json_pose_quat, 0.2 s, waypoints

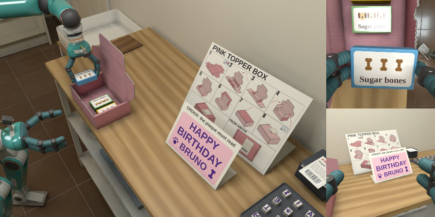R 573 -243 245, 91 41 0, 41 -91 -2, 100, tips 0 -59 146, 12 58 147, -12 58 147. L 512 157 119, 12 -16 -98, -79 -61 0, 79, tips 0 52 146, 12 -44 146, -12 -44 147. Base. Camera 941 -819 912, -8 72 -69, 99 11 0
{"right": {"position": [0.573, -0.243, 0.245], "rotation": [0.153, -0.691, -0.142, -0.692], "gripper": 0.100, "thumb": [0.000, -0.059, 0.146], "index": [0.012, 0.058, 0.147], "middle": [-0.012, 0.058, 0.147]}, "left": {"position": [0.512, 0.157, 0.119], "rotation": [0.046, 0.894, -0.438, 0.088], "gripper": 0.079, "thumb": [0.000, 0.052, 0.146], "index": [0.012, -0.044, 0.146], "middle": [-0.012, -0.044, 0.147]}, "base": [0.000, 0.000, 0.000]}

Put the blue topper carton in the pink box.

{"right": {"position": [0.572, -0.242, 0.245], "gripper": 0.101, "thumb": [0.000, -0.060, 0.146], "index": [0.012, 0.057, 0.146]}, "left": {"position": [0.521, 0.153, 0.114], "rotation": [0.042, 0.906, -0.412, 0.093], "gripper": 0.065, "thumb": [0.000, 0.041, 0.146], "index": [0.012, -0.036, 0.146], "middle": [-0.012, -0.036, 0.147]}}
